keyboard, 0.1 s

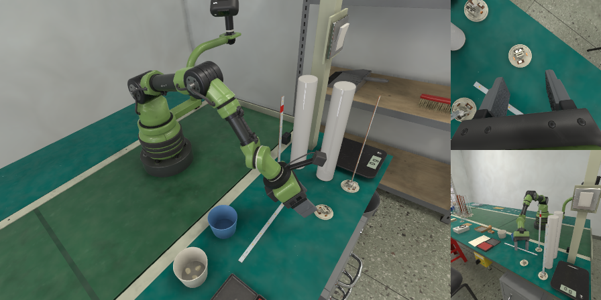R 147 502 398, 61 79 -7, 8 -15 -99, 57. Camera 1313, -6 63 78, 100 9 0

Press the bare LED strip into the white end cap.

> a5 s1 q2 j2 x3
